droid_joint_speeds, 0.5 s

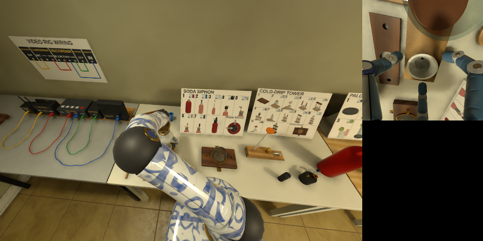R joints -78 50 -51 110 53 48 18, 401 281 892, 0 0 -100, 94 -34 1, 77, tips 0 -47 146, 40 23 146, -41 23 147. Torso joints 581. Base. Camera 17 159 1601, 63 6 -77, 10 -100 0

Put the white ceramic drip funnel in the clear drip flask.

[0.01, 0.02, 0.02, 0.00, 0.01, -0.01, -0.01, 0.49, 0.000, 0.009, 0.000, -0.009, -0.006, 0.000, 0.008, -0.004, 0.000, 0.000, 0.000, 0.000, 0.000]
